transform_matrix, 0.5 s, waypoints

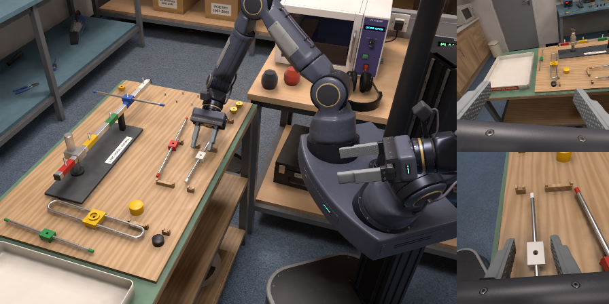R 433 -325 67, 46 65 -61, 82 -57 0, 46. L 295 255 422, 84 -44 -31, -52 -81 -27, 110. Base. Camera 709 816 972, -24 -75 -62, -95 30 1
right matrix: 0.349 0.819 0.455 0.433 0.500 -0.573 0.649 -0.325 0.793 0.001 -0.609 0.067; gripper: 0.046
left matrix: 0.134 -0.521 0.843 0.295 -0.385 -0.811 -0.440 0.255 0.913 -0.266 -0.309 0.422; gripper: 0.110
base: 0.000 0.000 0.000

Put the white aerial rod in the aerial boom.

right matrix: 0.349 0.820 0.454 0.437 0.499 -0.573 0.650 -0.323 0.793 0.000 -0.609 0.040; gripper: 0.006
left matrix: 0.133 -0.520 0.843 0.295 -0.385 -0.811 -0.440 0.255 0.913 -0.266 -0.309 0.421
